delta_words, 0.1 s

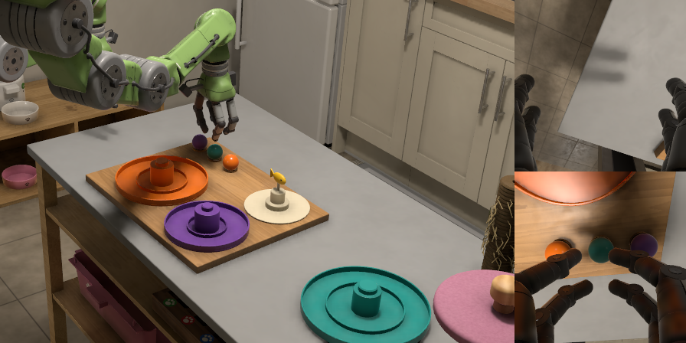R -52 884 1802, 3 100 6, -58 -3 81, 26, tips 18 -25 145, 18 16 143, -18 16 143, -18 -16 144. L -358 874 1953, 0 100 0, 87 0 -50, 126, tips 18 74 147, 18 -74 147, -18 -74 147, -18 74 147. Base. Camera 982, 2 48 88, 100 -5 0

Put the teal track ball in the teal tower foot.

R right 1 down 2 away 4 tipaway 1 open 6t500498501i500511503m500511503r500489503 L right 0 B500500500
